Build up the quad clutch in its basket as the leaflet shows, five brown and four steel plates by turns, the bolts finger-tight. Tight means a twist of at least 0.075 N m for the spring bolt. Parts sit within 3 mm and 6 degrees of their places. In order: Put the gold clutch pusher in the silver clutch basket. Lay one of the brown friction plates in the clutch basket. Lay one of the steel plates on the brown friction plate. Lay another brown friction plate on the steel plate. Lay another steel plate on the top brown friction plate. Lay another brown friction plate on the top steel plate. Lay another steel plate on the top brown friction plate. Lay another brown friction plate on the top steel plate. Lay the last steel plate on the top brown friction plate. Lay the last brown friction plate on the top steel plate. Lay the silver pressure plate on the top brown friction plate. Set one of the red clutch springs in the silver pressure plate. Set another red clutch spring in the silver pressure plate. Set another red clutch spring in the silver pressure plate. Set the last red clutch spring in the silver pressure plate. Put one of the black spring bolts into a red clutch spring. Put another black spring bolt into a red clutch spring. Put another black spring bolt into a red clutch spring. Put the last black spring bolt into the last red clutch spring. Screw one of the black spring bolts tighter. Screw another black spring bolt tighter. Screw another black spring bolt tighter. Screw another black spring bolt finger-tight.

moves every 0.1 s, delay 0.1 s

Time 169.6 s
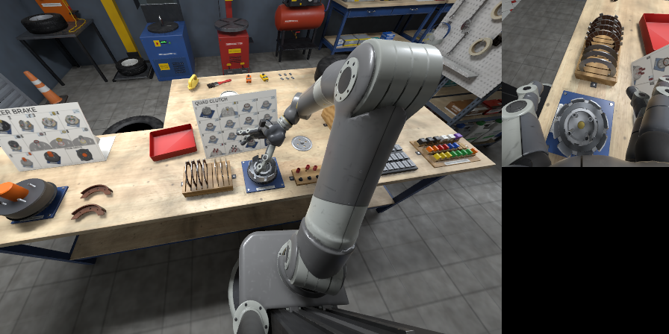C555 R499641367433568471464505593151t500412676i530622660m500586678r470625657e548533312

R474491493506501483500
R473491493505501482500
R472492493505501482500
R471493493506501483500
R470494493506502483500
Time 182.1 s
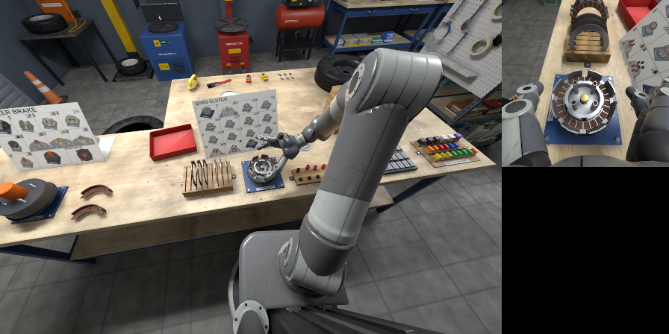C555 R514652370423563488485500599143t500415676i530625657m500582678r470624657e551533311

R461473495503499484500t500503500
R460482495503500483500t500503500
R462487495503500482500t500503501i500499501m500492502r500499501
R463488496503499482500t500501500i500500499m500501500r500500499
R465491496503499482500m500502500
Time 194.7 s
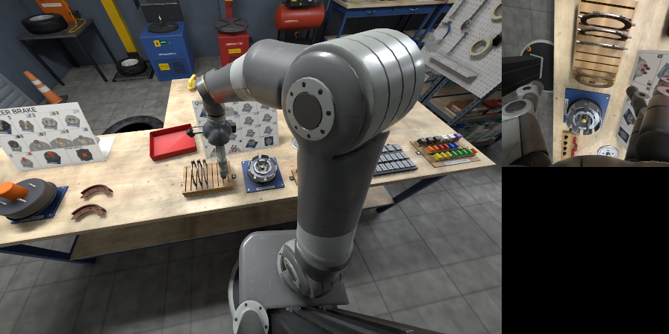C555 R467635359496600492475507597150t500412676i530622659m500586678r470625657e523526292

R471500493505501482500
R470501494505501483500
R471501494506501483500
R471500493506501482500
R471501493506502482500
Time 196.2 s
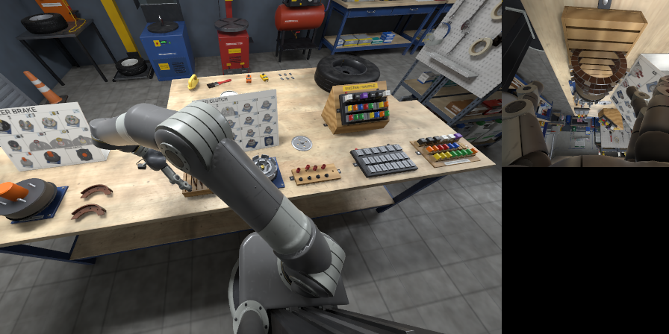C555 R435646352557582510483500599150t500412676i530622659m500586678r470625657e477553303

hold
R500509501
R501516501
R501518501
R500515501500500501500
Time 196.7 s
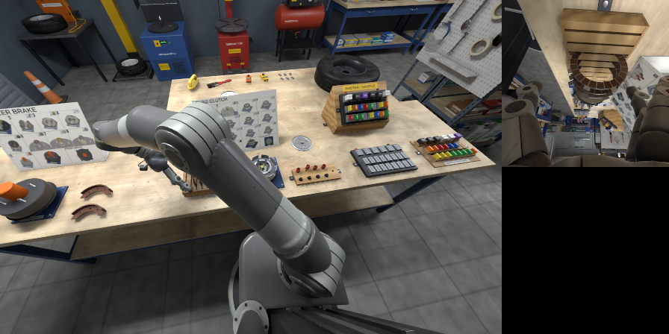C555 R435650352557582510483500599150t500412676i530622659m500586678r470625657e476554304

R500515503
R500514507
R499513507
R499512506m500498500
R498507511
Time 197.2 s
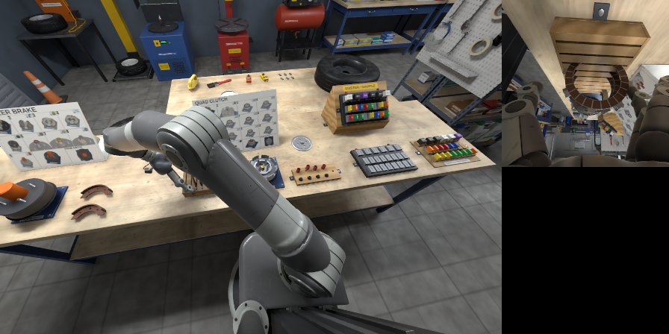C555 R435658354556582510483500599151t500412676i530622659m500587678r470625657e474558306

R498503516
R499508511
R500514504m500501500
R500511500
hold
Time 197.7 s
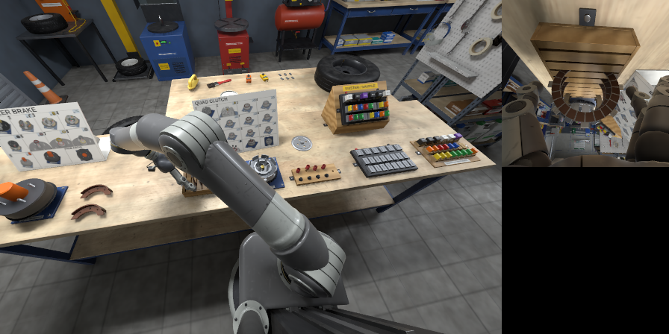C555 R434663360556582509483500599149t500412676i530622659m500585678r470625657e472563309

hold
hold
hold
R500500501
R500500502500501500500t500504500i500502498m500495500
R500500502t500512500m500487500
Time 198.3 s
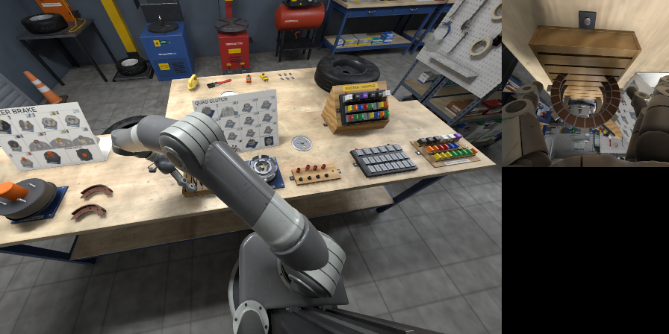C555 R434664360556582510483500599150t500412676i530622659m500586678r470625657e472563310

Rt500512500m500488500
Rt500509500i500503497m500488500
Rt500497501i500503497m500496502
Rt500498501i500500499m500495502r500497503
Ri500499501r500495504
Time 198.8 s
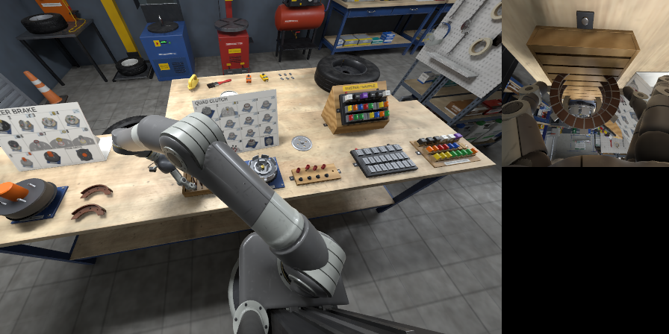C555 R434664360556582509484500599135t500419676i530621661m500577677r470625657e472564310

Rt500505501i500499501m500494501r500494505
Ri500499500r500495504
Rt500505501r500494504
Ri500499501r500495504
Ri500494504r500495503
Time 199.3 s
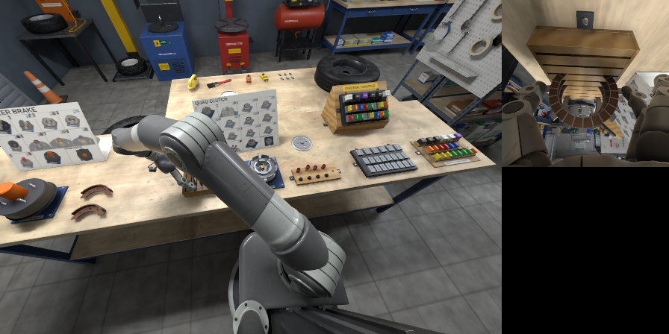C555 R434664360556582509484500599134t500418676i530616664m500576678r470616664e472564310

Ri500494504r500496503
R501498500i500498501
R501490500i500499501
R500479500
R499468500500500501500
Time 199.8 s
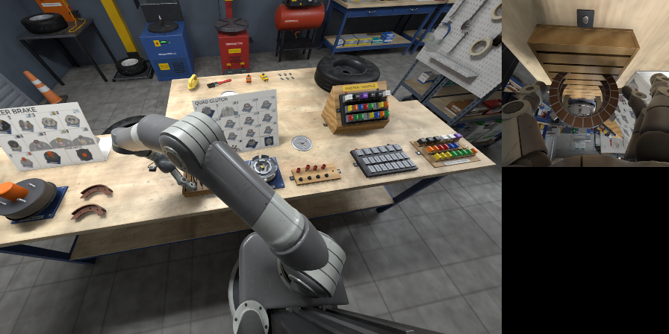C555 R434661360556582509484500599134t500418676i530612667m500576678r470611668e473562309

R499460500
R499453500500500502500
R501450500499500504500
R509452501498500508500
R518459502498500511500
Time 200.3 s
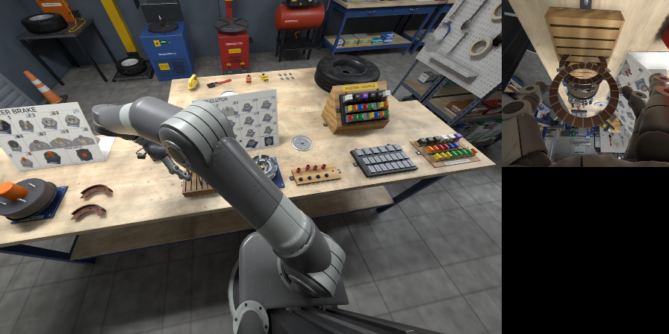C555 R434637360551586509483500599134t500418676i530611668m500576678r470611668e482549304

R527472503497500514500
R531484503497500517500
R533494504497501518500
R534498504497501518500
R534501504496500518500
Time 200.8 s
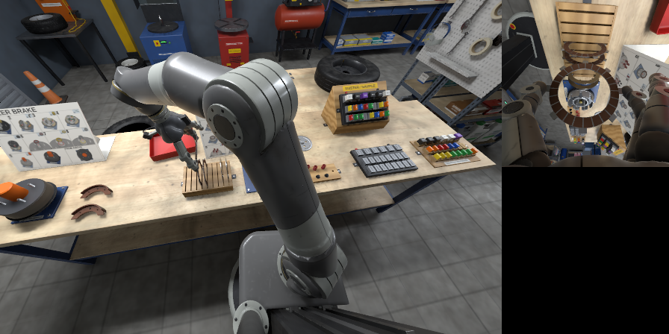C555 R448627362524597504483500599134t500418676i530611668m500576678r470611668e508532298

R535503504497500518500
R535504504497501518500
R535504504497500518500
R536505505497500518500
R536506505496500517500
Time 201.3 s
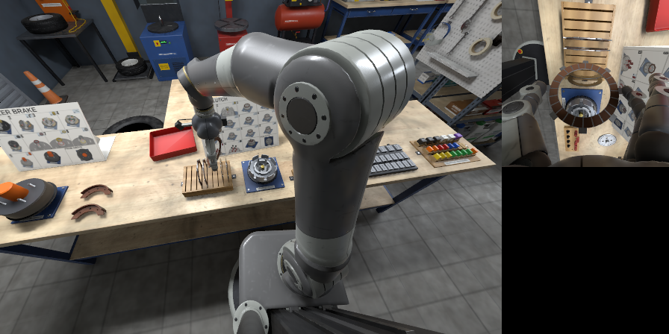C555 R465629364493600499483500599134t500418676i530611668m500576678r470611668e524525290

R537508505496500517500
R536509506497501518500
R537511506497501518500
R538512505496500518500
R538514505496500518500
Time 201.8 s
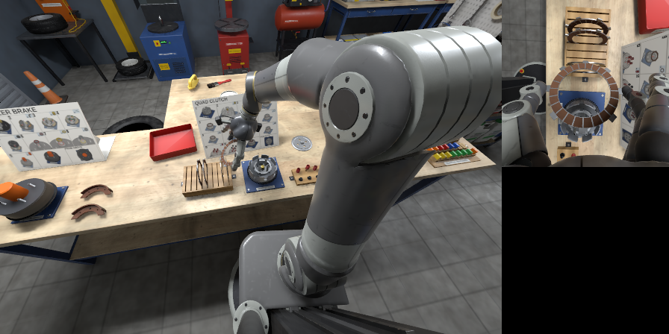C555 R484634367461592494483500599134t500418676i530611668m500576678r470611668e533523287

R537516506497500517500
R538517506497500517500
R539518506497500518500
R539520506497500518500
R536523505497500516500
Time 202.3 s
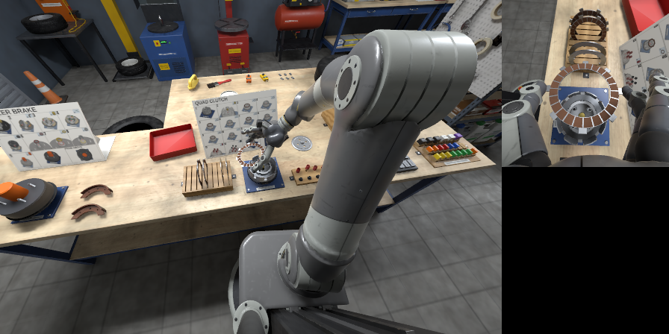C555 R504642369433573489483500599134t500418676i530611668m500576678r470611668e543528302

R527527504497500512500
R517530502498500508500
R507527501499500504500
R502521500
R500511500
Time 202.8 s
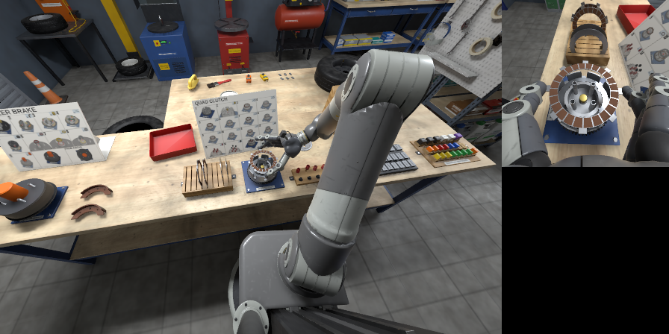C555 R516656371419557486483500599134t500418676i530611668m500576678r470611668e555540320

hold
R500500499
hold
R500501500
R501507499
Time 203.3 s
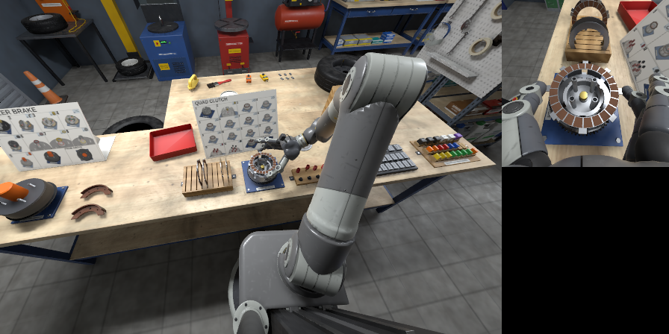C555 R517659371419558486483500599134t500418676i530611668m500576678r470611668e556541322

R501513498499500500500
R500515499
R500514500
R500513500
R500511500
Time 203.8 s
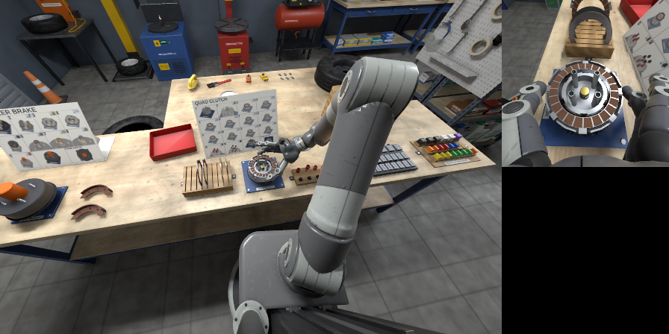C555 R517665371419557485483501599134t500418676i530611668m500576678r470611668e557545326

R500507500
hold
hold
hold
Rt500502500m500497500
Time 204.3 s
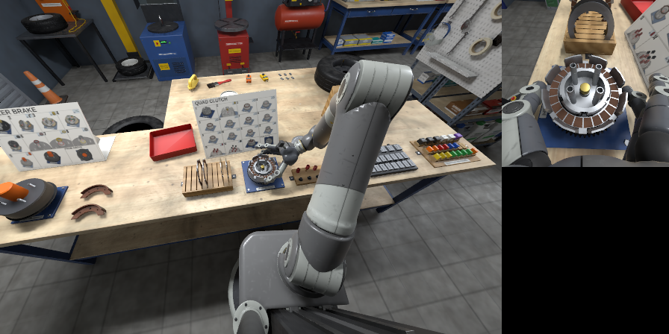C555 R517668371419557485483501599134t500419676i530611668m500576678r470611668e558547328

Rt500499500m500500501
Rt500498500m500501500
Rt500497500m500502500
Rt500496500m500504500
Rt500496500i500504497m500507500r500504497
Rt500498500i500509494r500509494
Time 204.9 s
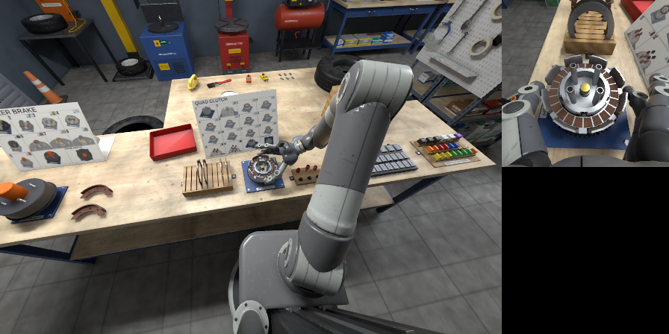C555 R517668371420558486483501599143t500414676i530611668m500580678r470611668e558546327

Ri500510492r500510492
Ri500509493r500509493
Ri500506495r500506495
hold
Ri500501499r500501499
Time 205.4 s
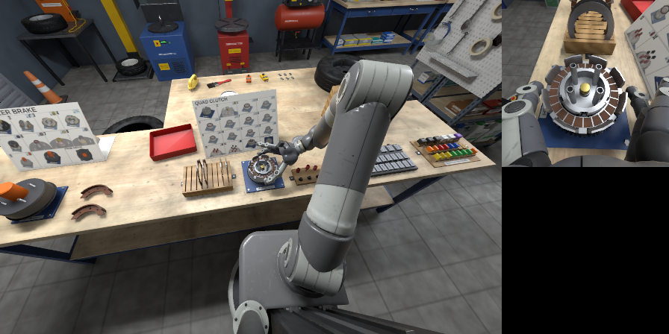C555 R517668371420558486483501599148t500413676i530624658m500585678r470624658e558546327

Ri500502498r500501499
Ri500503497
Rr500502498
R500493500
R500482500
R498468499500500499500r500503497
R495456499500500498500
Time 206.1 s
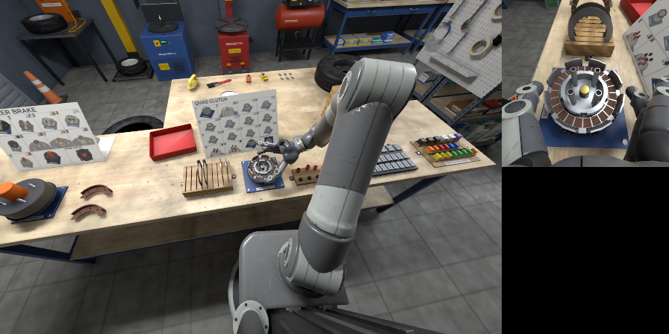C555 R517665371420558486483501599148t500413676i530622659m500585678r470622659e557544325

R486454498501500494500t500505500i500503497m500495500r500502498
R473462496502499488500
R463471495503499484500t500505500m500495500
R460479495503500482500t500503500i500503497m500497500
R462485495503500482500t500500501m500496501
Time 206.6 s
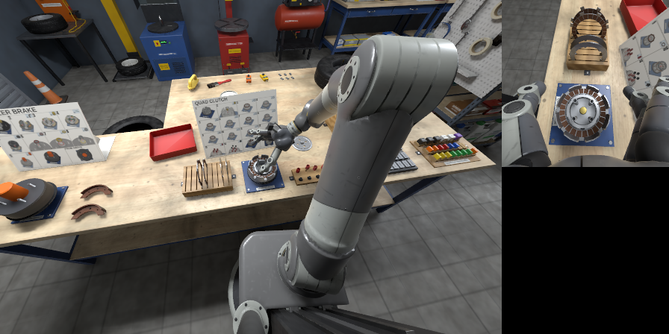C555 R506644369431571488483501599138t500418676i530622660m500579678r470622660e544529305

R464488495503499482500t500509503i500500499m500483503r500500499
R466491496503499482500t500501500i500503497m500497500r500503497
R469493496504500482500t500509501i500502498m500488501r500501499
R472495496504500482500t500498498i500508493m500509498r500505496
R474497497503500482500i500505496
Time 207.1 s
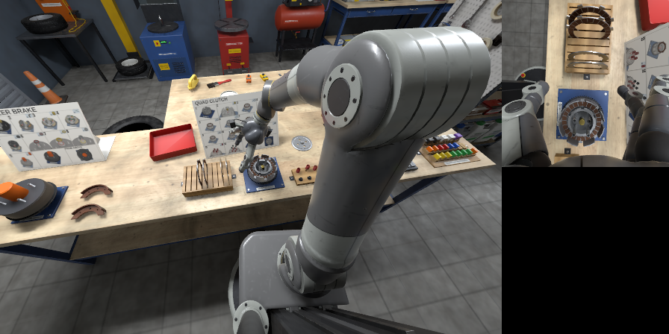C555 R486638367462592493483501599120t500424677i530619662m500567680r470619662e532524289

R476500498503500481500i500505496
R479502498504499481500i500502498r500504496
R482503498504499482500
R484505498504500482500
R484508499504500481500r500504496
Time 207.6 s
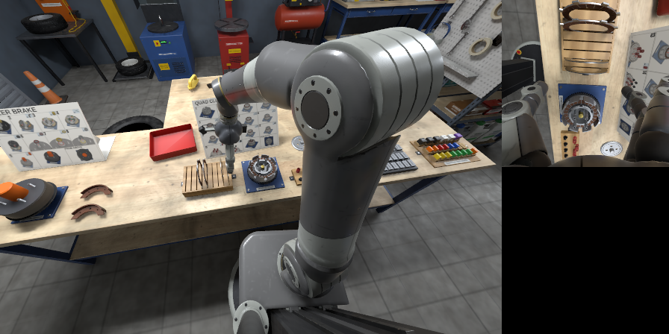C555 R475639366496600499483501599133t500421676i530623659m500577678r470622660e523526292

R484509499503500481500i500503497
R484515498503500482500
R483524497503499485500
R485529497502499489500
R490526498
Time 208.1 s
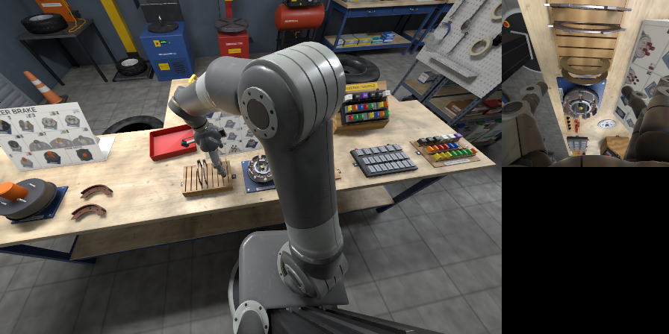C555 R467648365527596505483500599133t500421676i530622659m500577678r470621660e507533301

R496517499
R500507499
hold
hold
hold
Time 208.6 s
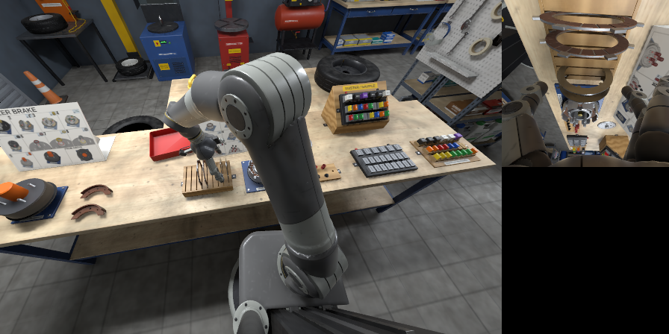C555 R465654364530595505483500599133t500421676i530622659m500577678r470621660e505535303

R501509501
R501518501
R500522501
R500521500
R501519499
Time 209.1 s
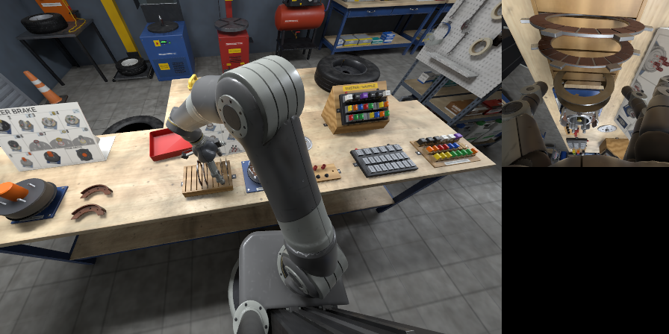C555 R465660365529595505483500599133t500421676i530622659m500577678r470621660e503537305

R501514500500500500500
R501507500
R500502500
hold
Rt500505500i500502498m500496500r500503497
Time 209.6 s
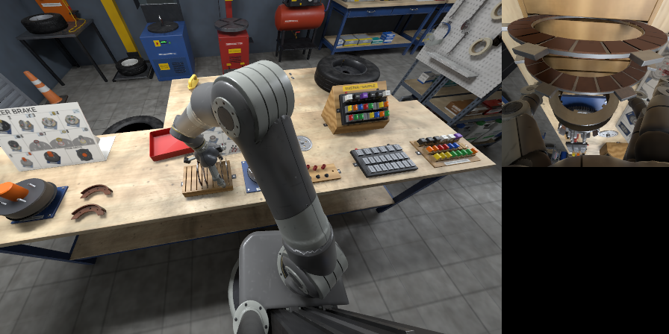C555 R465667365530595505483500599133t500421676i530622659m500577678r470621660e501539308

Rt500512500m500489500
Rt500512500m500489500
Rm500489500
Rt500496500m500499500
Rt500498501i500501499m500494501r500501499
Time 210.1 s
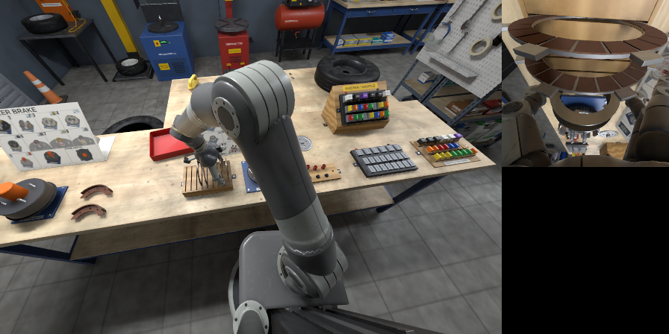C555 R465667365530595505483500599115t500429676i530621660m500568678r470621661e501539308

Rt500501501i500496503m500493501r500497503
Rt500506501i500493506m500489501r500494505
Rt500507500i500493505r500493505
Ri500496503m500491500r500494505
Rt500507501i500497502r500496503
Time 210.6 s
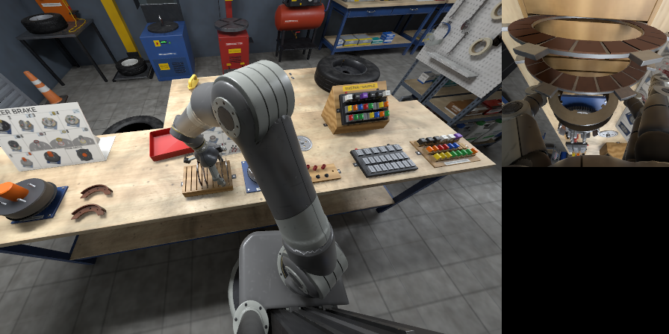C555 R465666365530595505483500599113t500428676i530612667m500565679r470613667e501539308

Ri500495503r500495503
Ri500497502r500497502
R500498500i500496502r500498501
R500489500t500506501i500496502r500497502
R500477500
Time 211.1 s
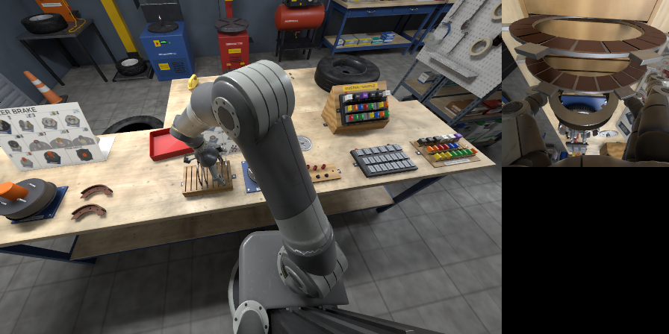C555 R465666364530595505483501599113t500428676i530607671m500565678r470608670e501539308

R499465500500500501500i500495502r500497502
R499456500499500503500i500495502
R499450500498500504500i500495502
R501449500498499505500
R508458500497499509500
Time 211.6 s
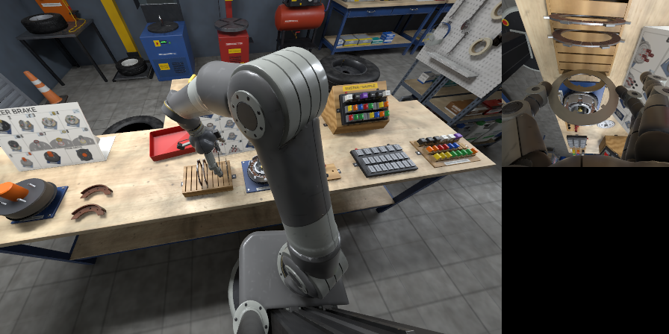C555 R465643365525597504483501598113t500428676i530599674m500565678r470605672e508532300

R515469502495499514500
R521482504494498517500
R523492504494498517500
R524497503494498518500
R524499503494498518500
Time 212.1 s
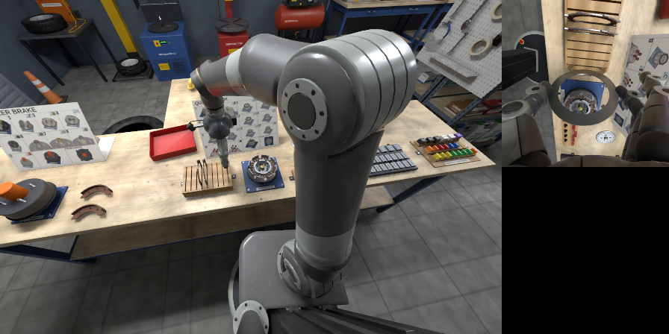C555 R475631366493600494477504597113t500428676i530599674m500565678r470605672e526525291

R525499504495498518500
R524500504494498518500
R523500503494498518500
R524501503494498519500
R525503503494498519500
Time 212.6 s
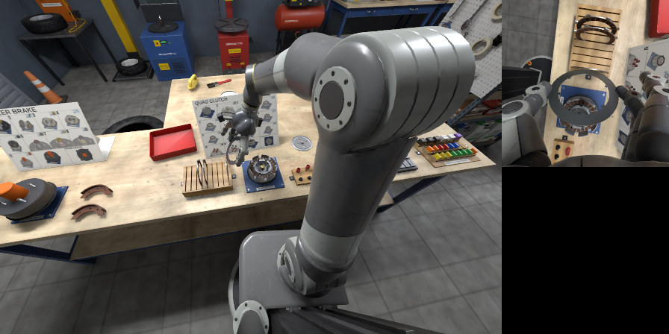C555 R487631367461590483471505596113t500428676i530599674m500565678r470605672e534525292

R524506504494498518500
R524508504494498518500
R525509504494498518500
R525511504494498518500
R525514504494498518500
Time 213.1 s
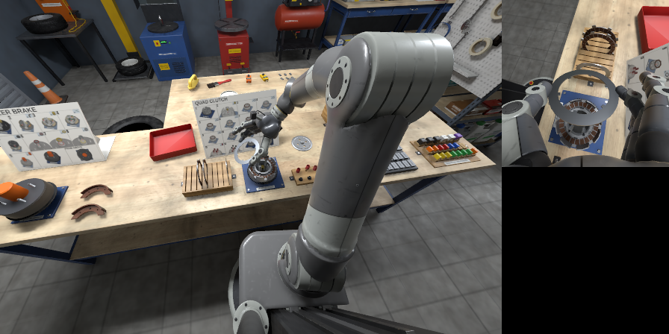C555 R498634369436572474466504594113t500428676i530599674m500565678r470605672e540529303

R525516504494498518500
R525517504494497518500
R525518503494497518500
R524521504494498517500e531536536
R519527503495498514500
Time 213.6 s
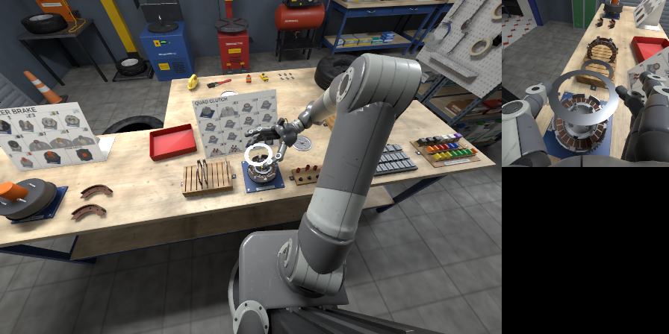C555 R513644371416540463460501592113t500428676i530599674m500565678r470605672e558547327

R514532502496499511500
R508529501498500506500
R503523500
R499512499
R499504499
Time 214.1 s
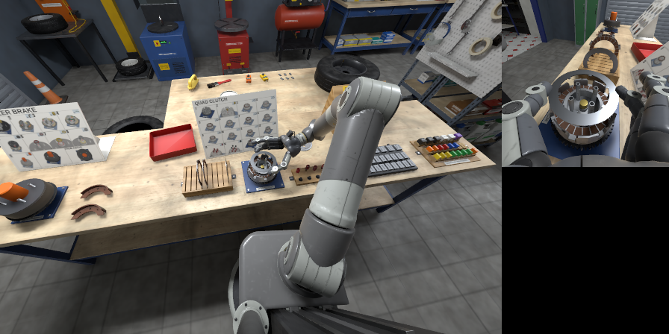C555 R517657371413530461459500591113t500428676i530599674m500565678r470605672e566559337

hold
hold
R500503500500499499500
R500507501
R500509501500499499500
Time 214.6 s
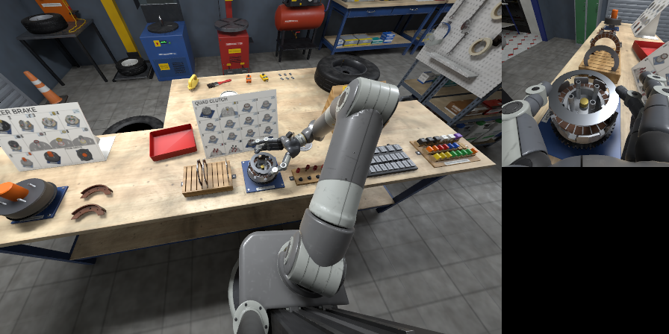C555 R517658371414531460458501591113t500428676i530599674m500565678r470605672e566560337

R500508500501499499500
R499504500501499499500
hold
hold
hold
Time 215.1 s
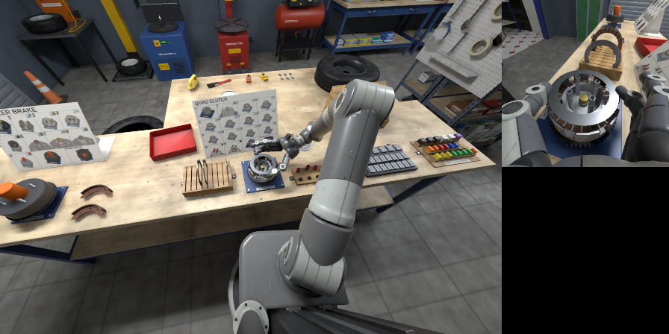C555 R516661372415532459457500590113t500428676i530599674m500565678r470605672e566562339

R501500499
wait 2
Rt500505500i500499501m500493500
Rt500502500i500499500m500498500
Rt500499500i500500499m500501500
Rt500497500i500501500m500501500
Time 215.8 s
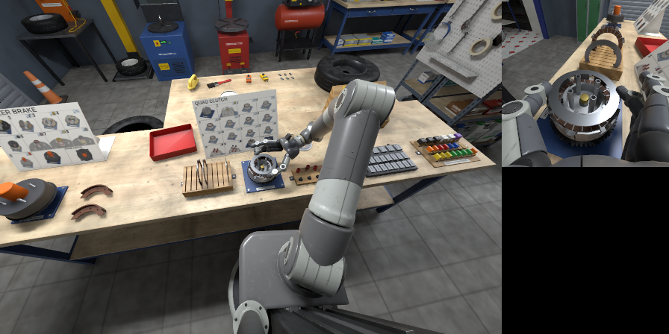C555 R517661371415532459457500590115t500428676i530597675m500566678r470605672e566562339

Rt500497500i500501500m500503500
Rt500493500i500506497m500507500r500505497
Rt500495500i500515491m500509500r500511492
Ri500519488r500514489
Ri500517488r500510492
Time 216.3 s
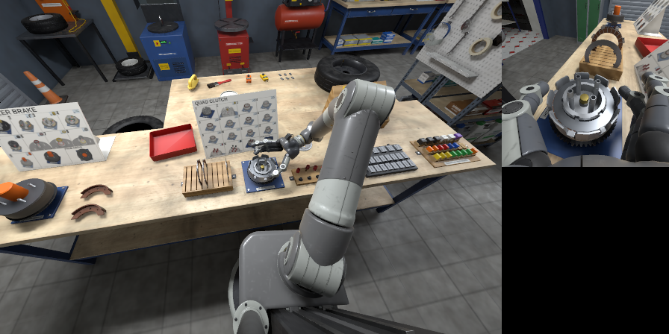C555 R517661371415532459457500590129t500422676i530609669m500574678r470611668e566562339

Ri500511492r500509492
Rt500501500i500507495r500506495
Ri500504497
Rr500505496
R500498500
